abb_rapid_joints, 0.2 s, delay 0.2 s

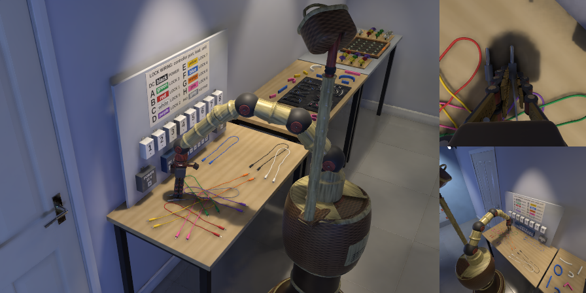R joints -31 43 25 68 5 38 -28, 644 383 21, 5 9 -99, 83 -56 0, 12. Torso joints 236. Base. Camera -832 1452 1453, 62 -57 -54, -67 -74 1
MoveAbsJ [-30.9,43.4,25.1,68.0,4.6,38.0,-28.5], vmax, fine, tool0;
g_MoveTo 12.4;
Set_torso [235.9];
Set_base [0.0,0.0,0.0];

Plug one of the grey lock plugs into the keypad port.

MoveAbsJ [-30.3,33.9,25.3,74.4,4.6,40.5,-29.0], vmax, fine, tool0;
g_MoveTo 0.0;
